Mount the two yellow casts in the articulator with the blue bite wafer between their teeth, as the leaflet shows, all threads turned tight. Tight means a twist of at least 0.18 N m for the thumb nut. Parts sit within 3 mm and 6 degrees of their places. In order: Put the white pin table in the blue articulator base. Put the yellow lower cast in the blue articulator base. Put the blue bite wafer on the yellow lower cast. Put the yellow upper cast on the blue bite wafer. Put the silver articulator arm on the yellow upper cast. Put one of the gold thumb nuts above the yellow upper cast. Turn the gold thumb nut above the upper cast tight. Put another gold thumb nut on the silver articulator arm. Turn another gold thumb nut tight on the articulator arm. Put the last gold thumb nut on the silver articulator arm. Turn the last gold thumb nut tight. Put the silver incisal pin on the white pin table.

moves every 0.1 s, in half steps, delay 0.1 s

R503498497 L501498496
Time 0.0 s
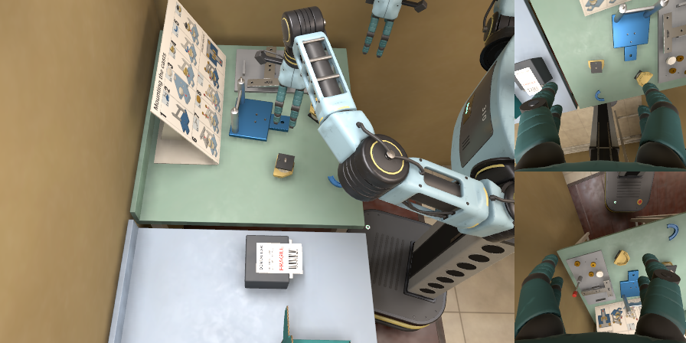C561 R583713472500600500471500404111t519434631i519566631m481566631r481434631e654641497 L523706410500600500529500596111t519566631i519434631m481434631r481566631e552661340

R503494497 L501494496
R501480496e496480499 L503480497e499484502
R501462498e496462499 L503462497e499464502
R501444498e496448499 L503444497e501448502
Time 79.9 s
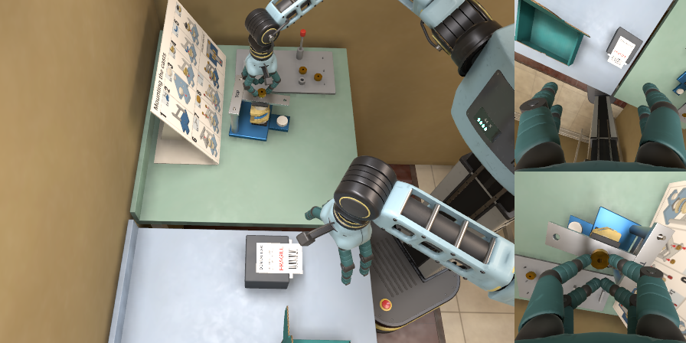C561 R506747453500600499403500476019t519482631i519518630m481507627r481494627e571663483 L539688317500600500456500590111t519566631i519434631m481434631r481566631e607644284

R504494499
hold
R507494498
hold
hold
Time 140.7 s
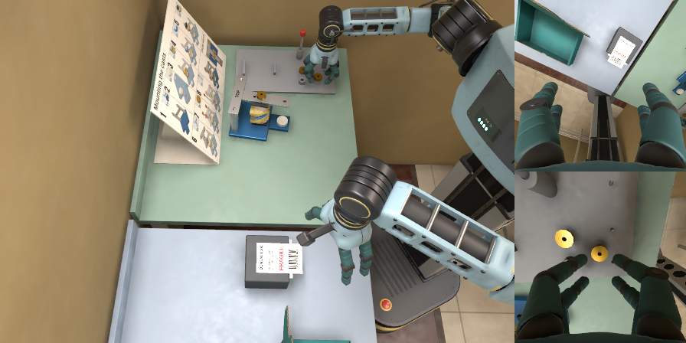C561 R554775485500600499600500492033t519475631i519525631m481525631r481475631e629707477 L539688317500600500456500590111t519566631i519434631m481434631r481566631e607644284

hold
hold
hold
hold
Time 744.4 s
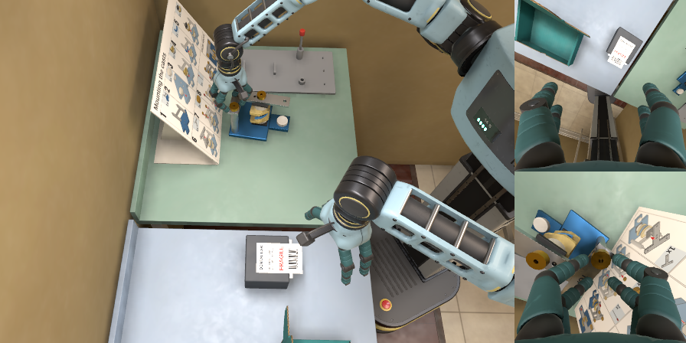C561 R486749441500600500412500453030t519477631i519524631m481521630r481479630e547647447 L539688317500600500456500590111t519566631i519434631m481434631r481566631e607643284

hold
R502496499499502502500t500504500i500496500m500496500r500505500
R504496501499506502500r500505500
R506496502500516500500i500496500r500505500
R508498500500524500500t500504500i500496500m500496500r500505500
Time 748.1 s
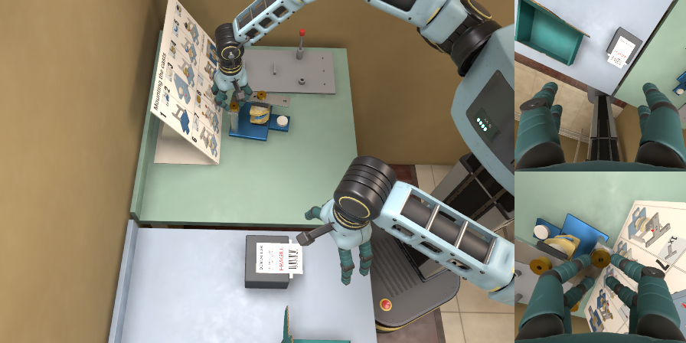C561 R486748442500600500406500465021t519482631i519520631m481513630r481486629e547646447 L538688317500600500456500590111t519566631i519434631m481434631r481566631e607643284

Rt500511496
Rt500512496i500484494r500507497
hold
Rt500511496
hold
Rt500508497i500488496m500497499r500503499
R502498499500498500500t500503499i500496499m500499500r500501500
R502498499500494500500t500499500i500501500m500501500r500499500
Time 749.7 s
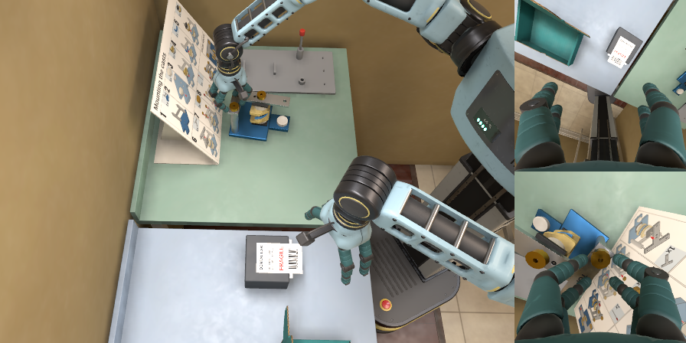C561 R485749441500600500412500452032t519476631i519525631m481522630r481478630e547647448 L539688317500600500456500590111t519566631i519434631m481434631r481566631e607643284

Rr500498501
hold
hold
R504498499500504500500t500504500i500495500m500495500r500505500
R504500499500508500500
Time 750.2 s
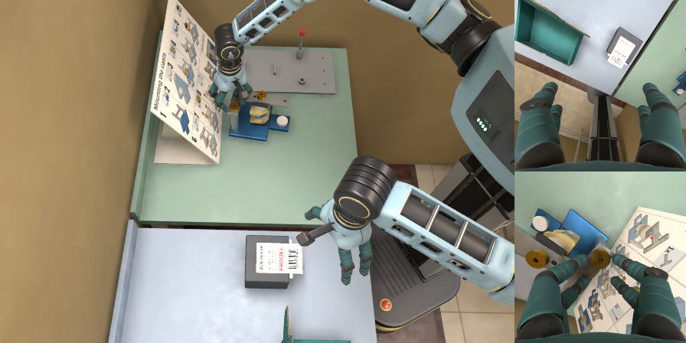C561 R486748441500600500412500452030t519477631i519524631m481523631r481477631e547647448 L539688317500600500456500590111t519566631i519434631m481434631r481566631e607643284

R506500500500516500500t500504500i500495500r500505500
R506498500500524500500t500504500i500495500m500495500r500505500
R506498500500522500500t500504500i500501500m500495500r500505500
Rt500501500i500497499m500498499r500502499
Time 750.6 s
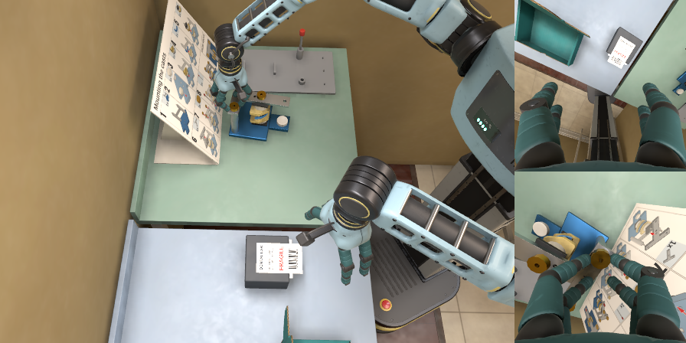C561 R486749441500600500408500461023t519481631i519520631m481518631r481482631e547647447 L539688317500600500456500590111t519566631i519434631m481434631r481566631e607643284

R504498499t500504498i500491497m500493497r500507497
Rt500508497i500484494m500488495r500512495
Rt500510497i500483494m500487495r500513495
Rt500510497i500483494m500490496r500510496
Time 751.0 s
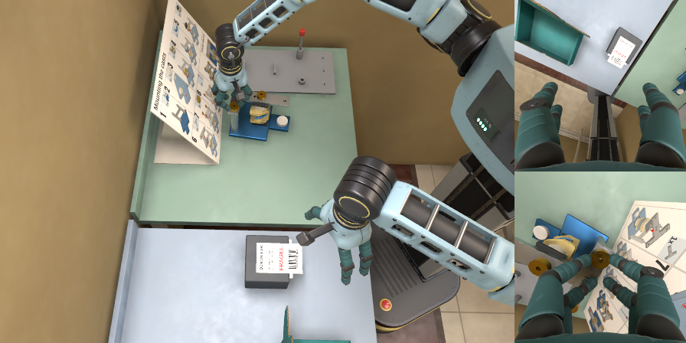C561 R486749442500600500406500465020t519482630i519519631m481509628r481491628e547646447 L538688317500600500456500590111t519566631i519434631m481434631r481566631e607643284

Rt500511497
hold
Ri500483494
Rt500508498i500487496m500496499r500504499
Rt500502499i500495499m500499500r500501500
R502496499500496500500t500499500i500501500m500501500r500499500
R502496499500490500500t500497500i500503500m500503500r500497500
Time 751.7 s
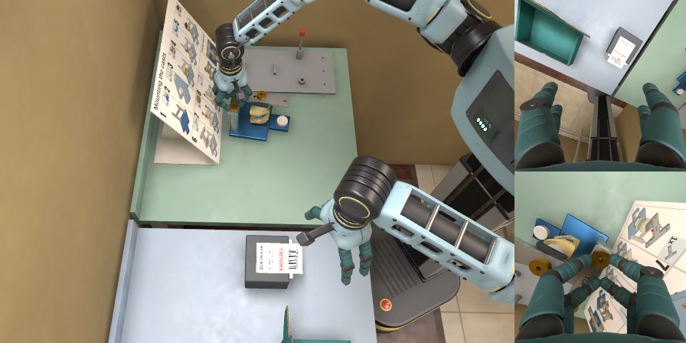C561 R486749442500600500407500464021t519482631i519519631m481507628r481493628e547646447 L539688317500600500456500590111t519566631i519434631m481434631r481566631e607643284

R501498498500482500500t500495500i500505500m500505500r500495500
R501498498500480500500t500494500i500506500m500511502r500489502
R501498498500482500500t500497500i500503500m500512503r500488503
R502498499502488501500i500501500m500511503r500489503
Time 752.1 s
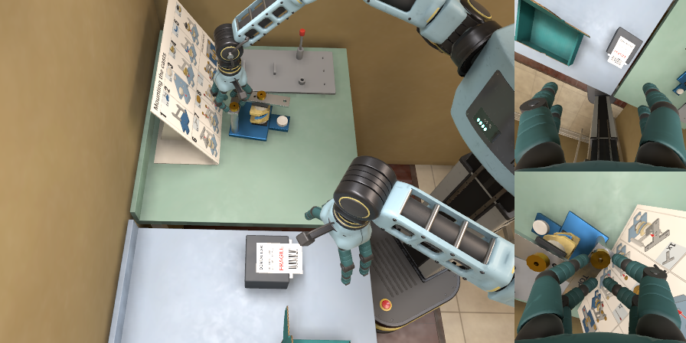C561 R486749441500600500410500456031t519476631i519524631m481513628r481487628e547647447 L539688317500600500456500590111t519566631i519434631m481434631r481566631e607643284

Ri500499500m500508502r500492502
hold
hold
R504496499500502500500t500505500i500495500m500496500r500504500
R504496499500506500500i500495500
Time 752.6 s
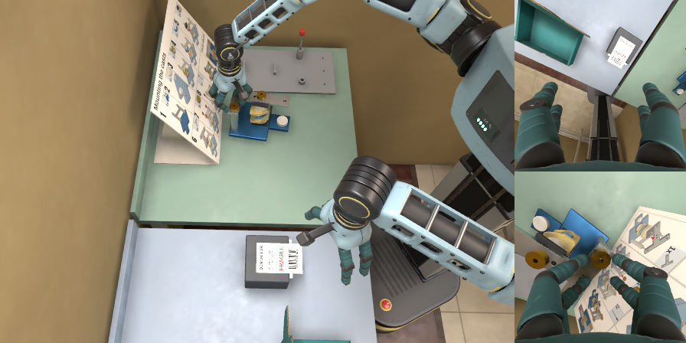C561 R486749441500600500412500452031t519476631i519524631m481523631r481477631e547647447 L539688317500600500456500590111t519566631i519434631m481434631r481566631e607643284

R506496500500516500500t500505500i500495500
R506496500500524500500t500505500i500495500m500496500r500504500
R506496500499522502500t500501500i500500499m500496501r500504501
R506496500499514502500t500501500i500497499m500499500r500501500
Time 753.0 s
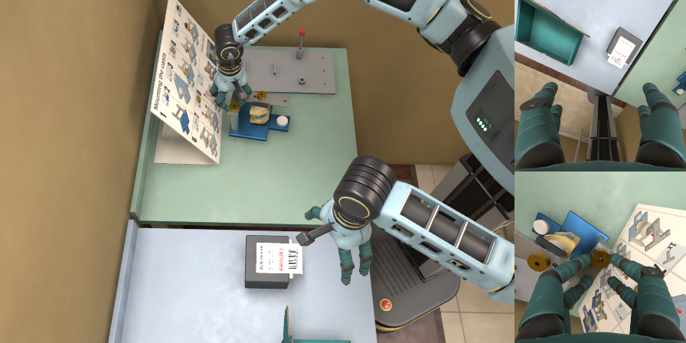C561 R486748441500600500409500459023t519481631i519521632m481518631r481482631e547647447 L538688317500600500456500590111t519566631i519434631m481434631r481566631e607643284

Rt500505498i500491497m500495498r500505498
R504498499500502500500t500509496i500485495m500489495r500511495
Rt500511496i500482494m500486494r500514494
Rm500489496
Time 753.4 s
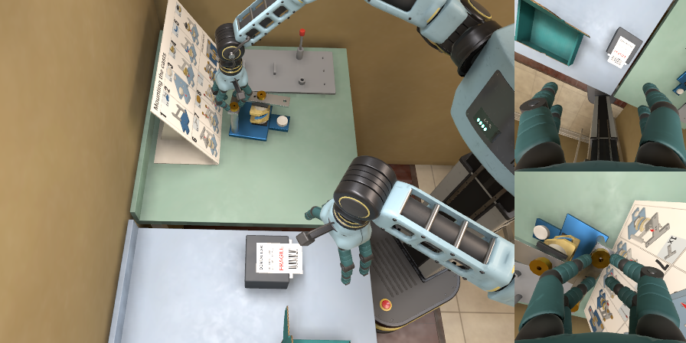C561 R486748442500600500406500465021t519482631i519519631m481513629r481487629e547646447 L538688317500600500456500590111t519566631i519434631m481434631r481566631e607643284

Rt500511497i500482494
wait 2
Rt500508497i500487496m500497499r500503499
R502496499500496500500t500503499i500495499m500499500r500501500
R501496498500488500500t500499500i500501500m500501500r500499500
R501498498500482500500t500497500i500503500m500503500r500497500
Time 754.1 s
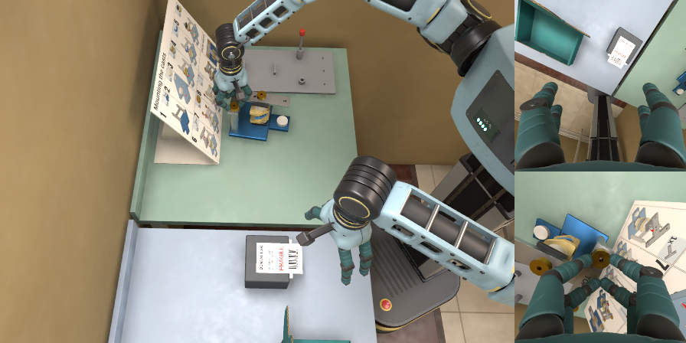C561 R486748442500600500407500464021t519482631i519519632m481507627r481493627e547646447 L539688317500600500456500590111t519566631i519434631m481434631r481566631e607643284

R501498498500480500500t500495500i500505500m500505500r500495500
R501498498500482500500t500494500i500506499m500512502r500489502
R502498499500488500500t500496500i500503499m500513503r500488503
Rt500499500i500500499m500511503r500489503
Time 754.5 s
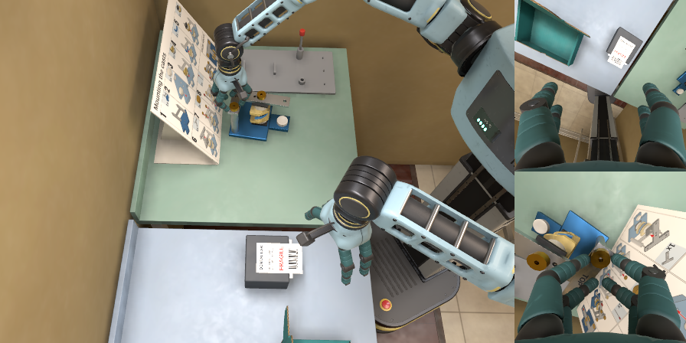C561 R485748441500600500411500453031t519476631i519524631m481514628r481486628e547647447 L539688317500600500456500590111t519566631i519434631m481434631r481566631e607643284

Ri500499500m500507502
Rm500504501r500496501
Rr500497501
hold
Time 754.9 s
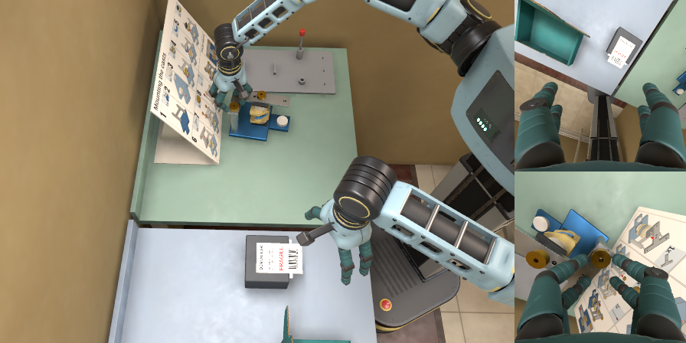C561 R486748441500600500412500452031t519476631i519524631m481523631r481477631e547647447 L539688317500600500456500590111t519566631i519434631m481434631r481566631e607643284

Rm500501500
Rt500505500i500495500m500496500r500504500
R502498499500502500500r500505500
R504498499500506500500t500505500
R506498500500516500500t500505500i500498500m500496500r500505500
R508498500500524500500t500500499i500501500m500496500r500505500
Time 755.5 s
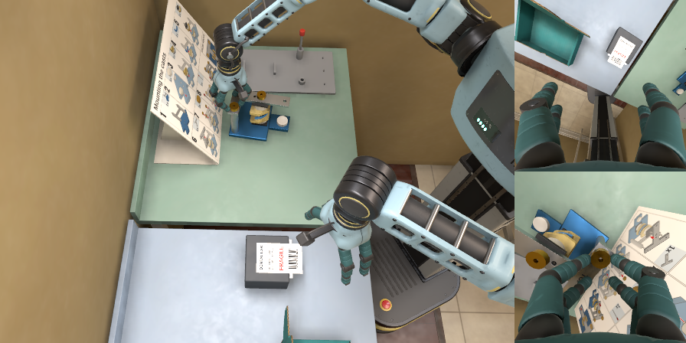C561 R485749441500600500412500453024t519480631i519521631m481520631r481480631e547647447 L539688317500600500456500590111t519566631i519434631m481434631r481566631e607643284

R506498500500522500500t500499500m500496500
R504498499500516500500t500504499i500494499m500497499r500503499
Rt500509498i500488497m500492497r500508497
Rt500512496i500482494m500487495r500513494
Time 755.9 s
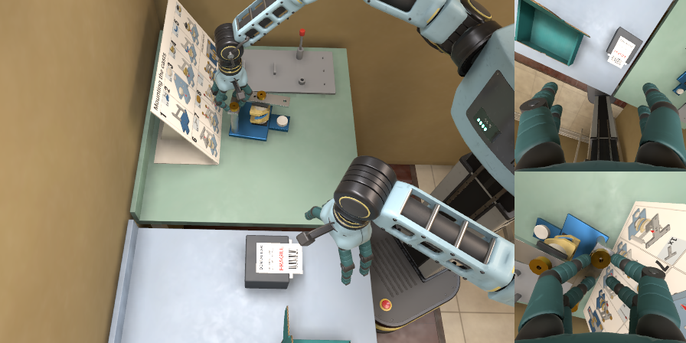C561 R486749442500600500406500465022t519482631i519520631m481515630r481485631e547646447 L539688317500600500456500590111t519566631i519434631m481434631r481566631e607643284

Rt500512496m500488495
Rt500512496i500483494m500491496r500509496
Rm500495498
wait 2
R502496499499498502500t500506498i500491497m500498499r500502499
R502496499499494502500t500501500i500501500m500500499r500499500
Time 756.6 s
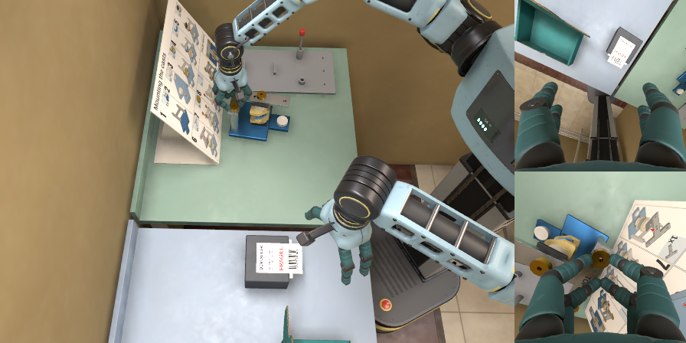C561 R486749442500600500406500466019t519483631i519519631m481507627r481494627e547646447 L539688317500600500456500590111t519566631i519434631m481434631r481566631e607643284

R502498499500488500500t500498500i500502500m500502500r500498500
R501498498502484501500t500496500i500504500m500504500r500496500
R501498498502482501500t500494500i500506500m500510502r500490502
R501498496500482500500t500494500m500512503r500488503
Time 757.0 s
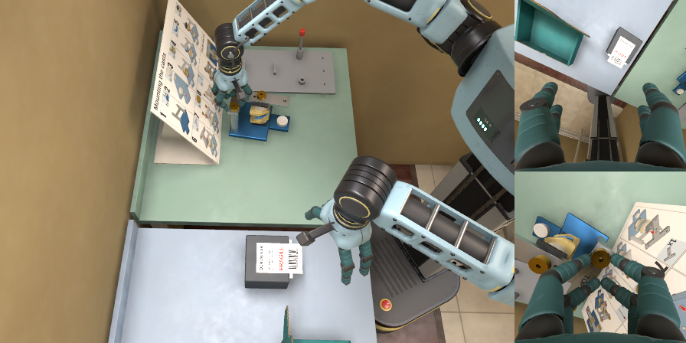C561 R486749442500600500408500460024t519480631i519521631m481509627r481492627e547647447 L539688317500600500456500590111t519566631i519434631m481434631r481566631e607643284

Rt500497500i500501500m500511503r500488503
R502496499500494500500m500508502r500491502
Rt500501500
Rm500503501
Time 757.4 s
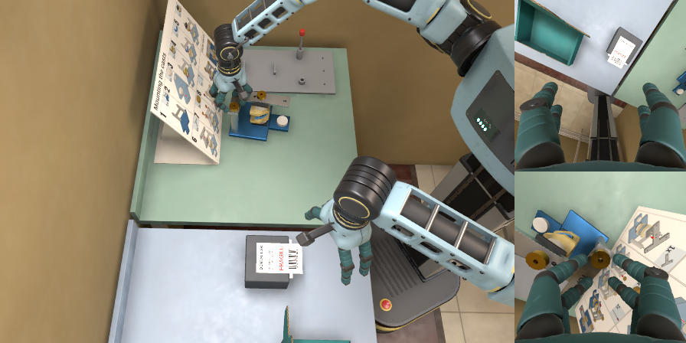C561 R485749441500600500412500453033t519475631i519525631m481521630r481479630e547647447 L539688317500600500456500590111t519566631i519434631m481434631r481566631e607643284

Rm500502501r500498501
hold
Rm500501500
R504498499t500505500i500495500m500495500r500505500
R504498499500502500500
R504500499500506500500t500505500i500495500m500495500r500505500
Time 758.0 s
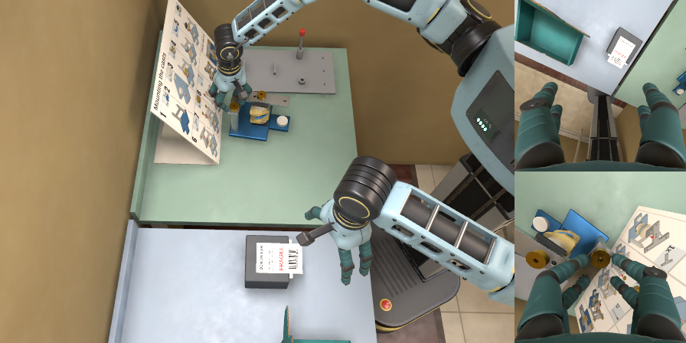C561 R485748441500600500412500453025t519480631i519521631m481520631r481479631e547647447 L539688317500600500456500590111t519566631i519434631m481434631r481566631e607643284

R506500500500516500500t500505500i500495500m500495500r500505500e500504500
R508498500500524500500t500501500i500499500m500498500r500502500
R508498500499522502500t500504498i500493497m500494498r500505498
R506498500500514500500t500508497i500486495m500489496r500510496
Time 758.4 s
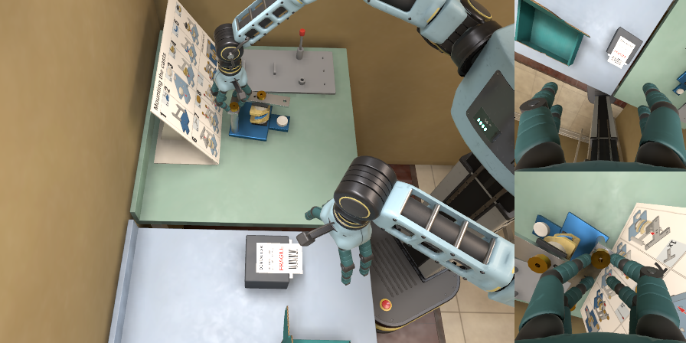C561 R486749442500600500408500462023t519481632i519520632m481517631r481483631e547647447 L539688317500600500456500590111t519566631i519434631m481434631r481566631e607643284

Rt500511496i500482493m500485494r500514494
R504498499500502500500m500489495
Rt500511496i500482494m500492497r500508497
Rm500495498
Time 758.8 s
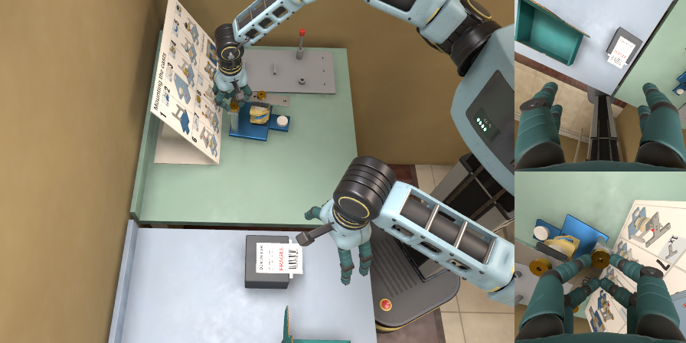C561 R486749442500600500406500466020t519483631i519519631m481506627r481493627e547646447 L538688317500600500456500590111t519566631i519434631m481434631r481566631e608643284

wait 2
R502496499500498500500t500505498i500491497m500498499r500502499
R502496499500496500500t500501500i500500499m500500499r500500499
R502498499500488500500t500498500i500502500m500502500r500498500
R501498498500482500500t500496500i500504500m500504500r500496500
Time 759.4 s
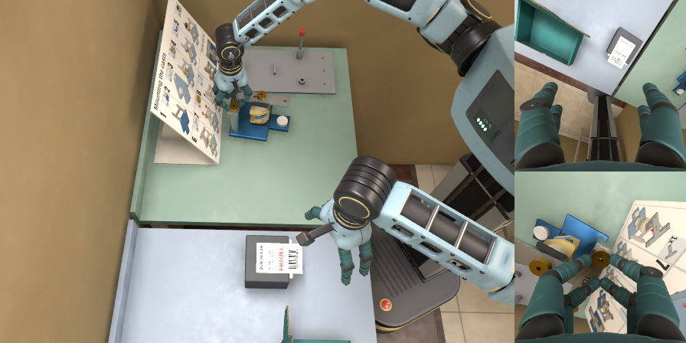C561 R486749442500600500407500464022t519482631i519520631m481507627r481493627e547647447 L539688317500600500456500590111t519566631i519434631m481434631r481566631e607643284

R501498498500480500500t500494500i500505500m500511502r500490502
R501498498500482500500t500494500i500505500m500513503r500488503
Rt500498500i500502500m500512503r500489503
R502496499m500508502r500492502
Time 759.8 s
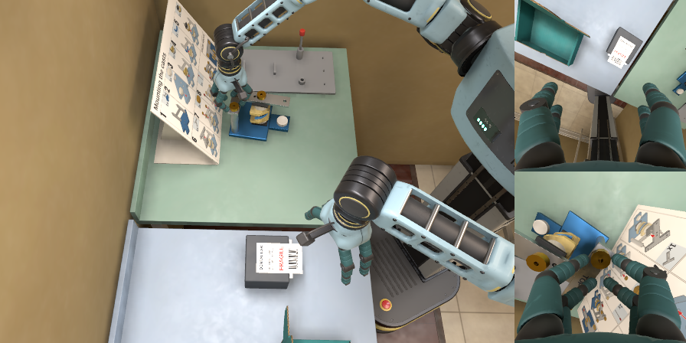C561 R486749441500600500411500454033t519476631i519525631m481517629r481484629e547647448 L538688317500600500456500590111t519566631i519434631m481434631r481566631e607643284

Ri500499500m500505501r500495501
Rm500503501r500497501
Rr500498501
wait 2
R504498499502502501500t500504500i500495500m500495500r500505500
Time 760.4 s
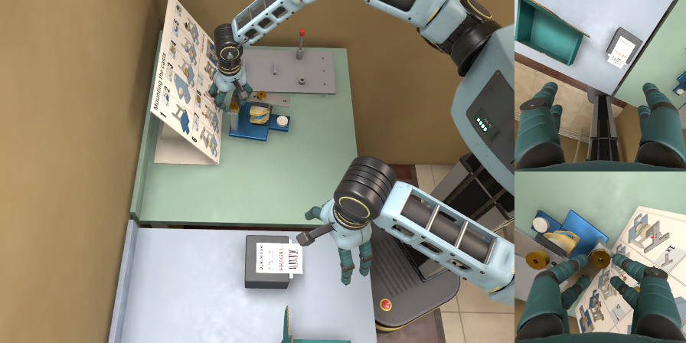C561 R485749441500600500412500453031t519476631i519524631m481523631r481477631e547647448 L539688317500600500456500590111t519566631i519434631m481434631r481566631e607643284

R504498499502506501500
R506498500499516502500t500504500i500495500r500505500
R508496500499524502500t500504500i500495500m500495500r500505500
R508496500500520500500t500504500i500499500m500495500r500505500
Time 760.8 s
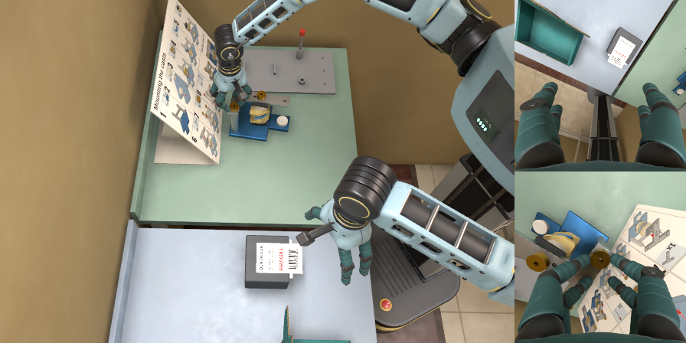C561 R486749441500600500408500460023t519480631i519520631m481518631r481482631e547646447 L538688317500600500456500590111t519566631i519434631m481434631r481566631e607643284

Rt500502500i500495499m500496499r500504499
R504498499t500505498i500488496m500492497r500508497
Rt500508496i500482493m500487494r500513494
Ri500482493
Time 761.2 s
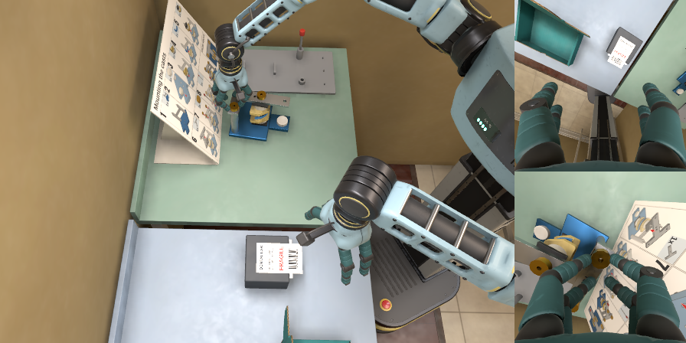C561 R486749441500600500406500465020t519482630i519519631m481510629r481490629e547646447 L538688317500600500456500590111t519566631i519434631m481434631r481566631e607643284

Rt500511497i500481493m500490496r500510496
Ri500482493m500494498r500506498
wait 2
Rt500508497i500486495m500496498r500504498
R502498499500496500500t500503499i500495499m500499499r500501499
R502498499500488500500t500499500i500501500m500501500r500499500
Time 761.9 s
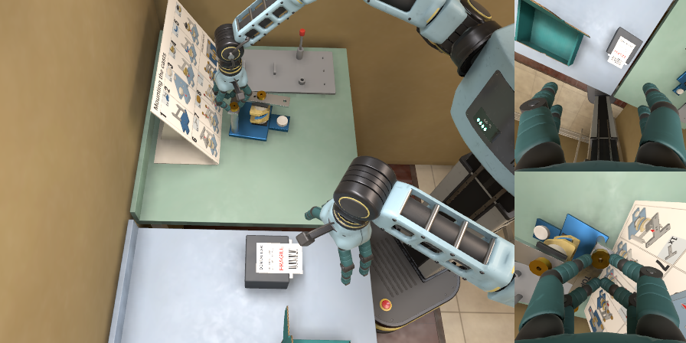C561 R486749441500600500407500464020t519482631i519519631m481506627r481493627e547646447 L538688317500600500456500590111t519566631i519434631m481434631r481566631e608643284

R501498498499482502500t500497500i500503500m500503500r500497500
R501498498499480502500t500495500i500505499m500505500r500495500
R501498498500482500500t500493500i500505499m500512502r500488502
R502496499500488500500t500496500i500504500m500513503r500487503
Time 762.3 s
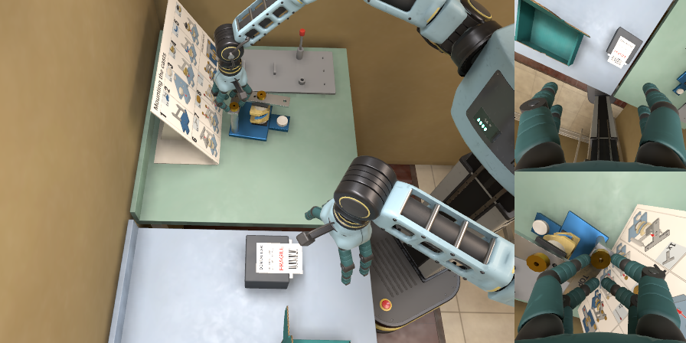C561 R486749441500600500410500456027t519479631i519522631m481510627r481490628e547647447 L539688317500600500456500590111t519566631i519434631m481434631r481566631e607643284

R502496499t500499500i500501500m500511503r500489503
Rm500507502r500493502
Ri500499500m500504501r500496501
hold
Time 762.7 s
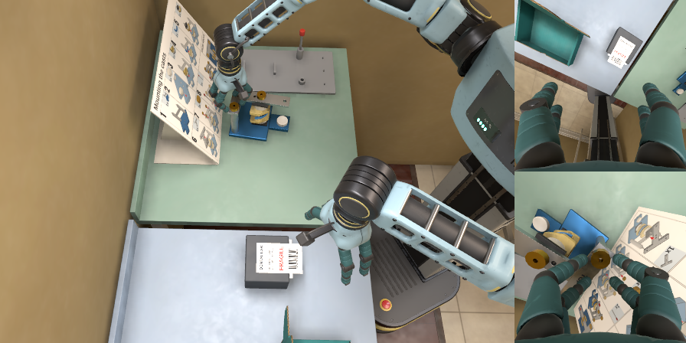C561 R485749441500600500412500452032t519476631i519524631m481523631r481477631e547647447 L539688317500600500456500590111t519566631i519434631m481434631r481566631e607643284

hold
R504498499500502500500t500504500i500490500m500496500r500504500
R504498499500506500500
R506498500500516500500t500504500i500495500
R508498500502524501500t500504500i500501499m500496500r500504500
R508498500502522501500t500499500i500502499m500496500r500504500
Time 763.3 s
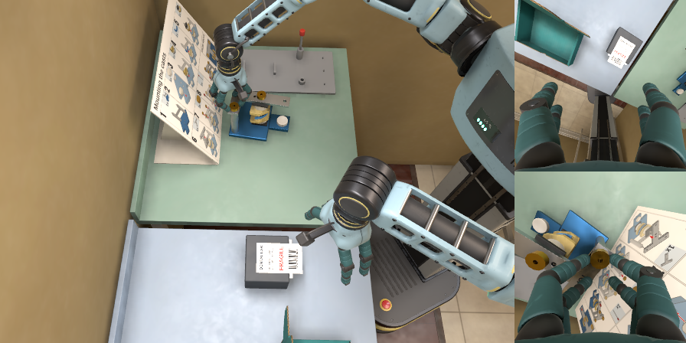C561 R486749441500600500410500457023t519480631i519520632m481519631r481481631e547647447 L538688317500600500456500590111t519566631i519434631m481434631r481566631e607643284

R506498500500514500500t500499500m500496500r500504500
Rt500503499i500492499m500496499r500504499
Rt500509497i500486496m500491496r500509496
Rt500512496i500481494m500487494r500514494
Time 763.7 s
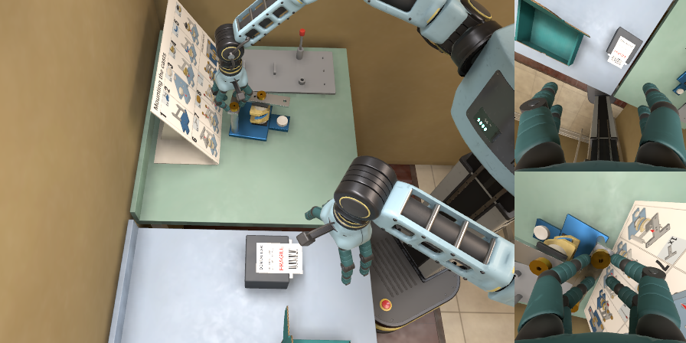C561 R486749441500600500406500465024t519480631i519521631m481515631r481485631e547646447 L539688317500600500456500590111t519566631i519434631m481434631r481566631e607643284

Rr500512495
Ri500483494
Rm500496499
hold
Rt500508498i500487496m500497499r500503499
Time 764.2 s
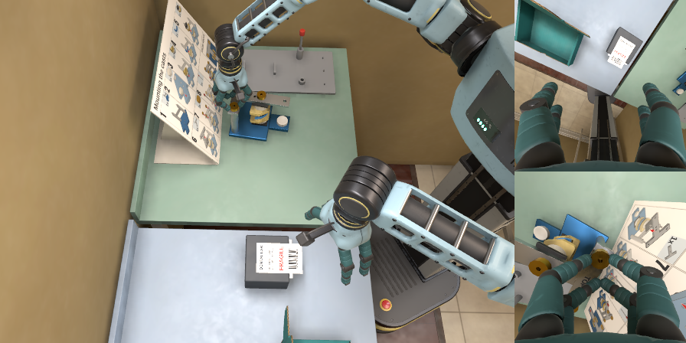C561 R486749441500600500406500465020t519482630i519518631m481507627r481494627e547646447 L538688317500600500456500590111t519566631i519434631m481434631r481566631e608643284

R504496499500498500500t500503500i500496499m500499500r500501500
R504496499500496500500t500499500i500501500m500501500r500499500
R502498499500488500500t500497500i500503500m500503500r500497500
R501498498500484500500t500495500i500504500m500505500r500495500
R501498498500480500500t500496500r500496500
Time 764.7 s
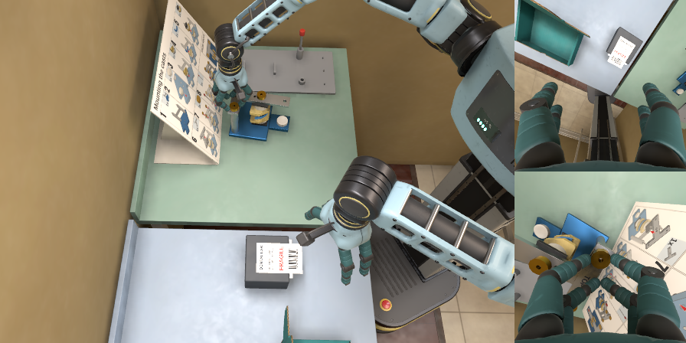C561 R486749441500600500408500460026t519479631i519522631m481509627r481491627e547647447 L539688317500600500456500590111t519566631i519434631m481434631r481566631e607643284

R501498498499482502500t500499500
R502496499499488502500t500499500m500508502r500491502
R502496499m500509503r500490503
R502496499502498501500m500510503r500490503
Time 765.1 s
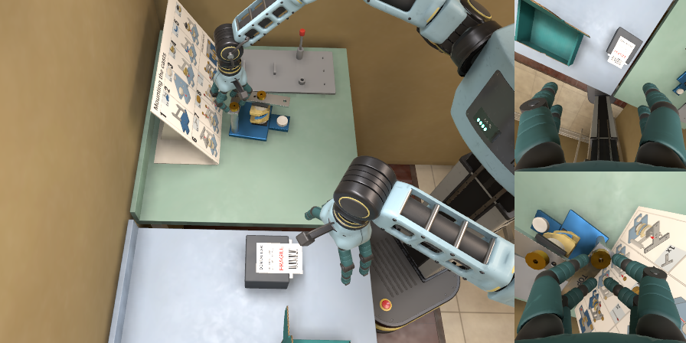C561 R486749441500600500412500453030t519477631i519523631m481514628r481486628e547647447 L538688317500600500456500590111t519566631i519434631m481434631r481566631e607643284

R504498499m500507502r500493502
hold
Rm500503501r500497501
hold
Rt500504500i500495499m500496500r500504500
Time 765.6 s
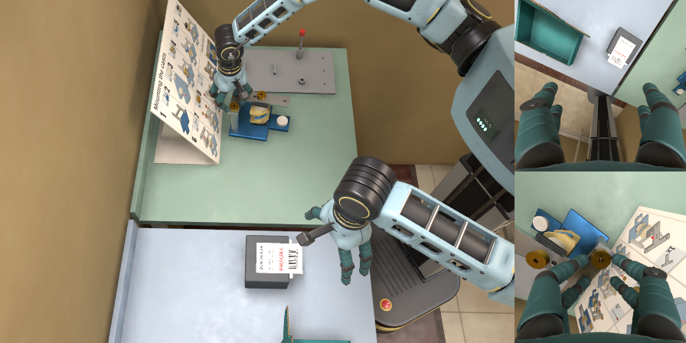C561 R486749441500600500412500452030t519477631i519524631m481523631r481477631e547647447 L539688317500600500456500590111t519566631i519434631m481434631r481566631e607643284

R502498499500502500500i500495500m500495500
R504498499500506500500t500504500i500495500r500505500
R506498500500516500500t500504500i500501500m500495500r500505500
R508496500500524500500t500499500i500501500m500495500r500504500
R506498500500522500500t500502499i500495498m500497499r500503499
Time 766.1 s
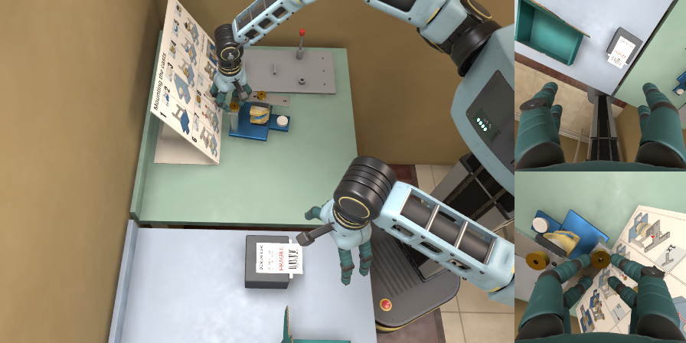C561 R486749441500600500410500455024t519481631i519521631m481518631r481482631e547647447 L538688317500600500456500590111t519566631i519434631m481434631r481566631e607643284

R504498499500514500500t500505498i500488497m500492497r500508497
R504498499t500511497i500481494m500486494r500514494
Rt500511497i500482494
hold
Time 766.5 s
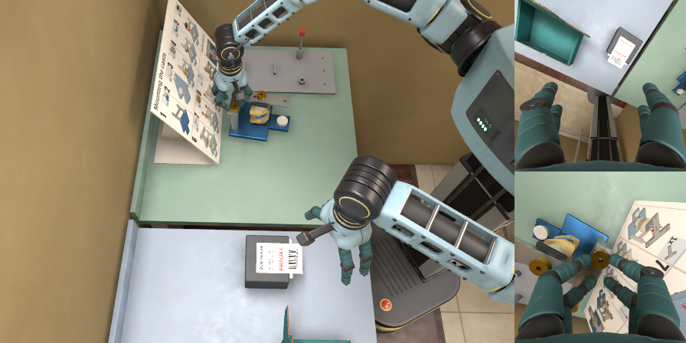C561 R486749441500600500406500465020t519482630i519518631m481508628r481492628e547646446 L538688317500600500456500590111t519566631i519434631m481434631r481566631e607643284

hold
Rt500508498i500487496m500497499r500503499
R502498499500496500500t500502500i500495499m500499500r500501500
R502498499500490500500t500499500i500501500m500501500r500499500e502510509
R501498498500482500500t500497500i500503500m500503500r500497500e500512508
